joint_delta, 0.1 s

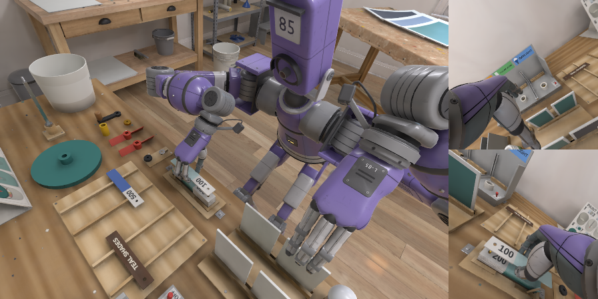R joints 128 45 -72 137 -115 102 -94, 457 -97 79, 2 0 -100, 100 -2 2, 25, tips 15 28 124, 24 68 125, 7 68 125, -10 43 56. L joints 156 55 -67 100 88 -106 44, 499 249 299, 0 0 -100, -100 0 0, 96, tips 15 12 123, 21 -106 124, 4 -106 125, -13 -107 122. Torso joints 251. Base. Camera 741 256 632, -54 -46 -71, -69 72 7

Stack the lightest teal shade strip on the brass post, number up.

R500500500501501500500486t502517495i499492498m499493498r500500500 B500500500
